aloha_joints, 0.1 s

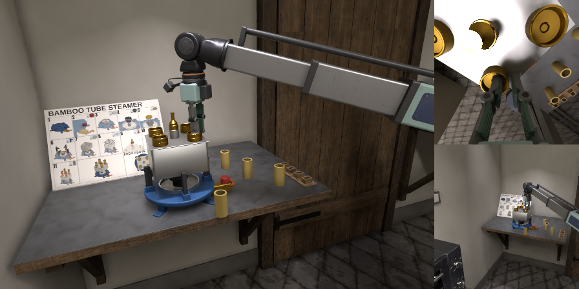R joints 35 106 187 187 -1 -106 12, 703 -466 227, -1 -2 -100, -74 -68 2, 15. Torso joints 537. Base. Camera 891 293 430, -29 -90 -31, -95 32 -5
[0.613, 1.848, 0.187, 0.187, -0.022, -1.846, 0.208, 0.15, 0.537, 0.000, 0.000, 0.000]

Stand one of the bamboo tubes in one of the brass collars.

[0.604, 1.873, 0.186, 0.186, -0.022, -1.871, 0.216, 0.15, 0.537, 0.000, 0.000, 0.000]
